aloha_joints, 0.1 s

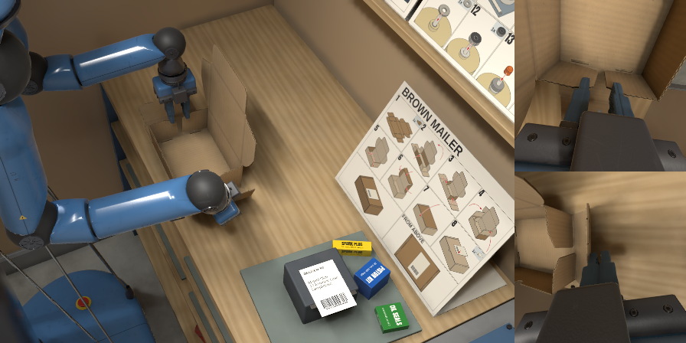R joints 14 -10 110 28 -84 -18, 439 -200 98, 35 40 -85, 15 -92 -37, 5. L joints -12 4 97 0 -100 -80, 454 137 77, 1 1 -100, -100 3 -1, 29. Torso joints 831. Base. Camera 95 -1051 1255, 29 59 -75, 90 -43 1
[-0.209, 0.070, 1.692, -0.008, -1.750, -1.392, 0.31, 0.248, -0.177, 1.913, 0.492, -1.473, -0.313, 0.05, 0.831, 0.000, 0.000, 0.000]

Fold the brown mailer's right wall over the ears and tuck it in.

[-0.206, 0.074, 1.660, -0.005, -1.732, -1.394, 0.33, 0.107, -0.187, 2.003, 0.364, -1.441, -0.154, 0.47, 0.830, 0.000, 0.000, 0.000]
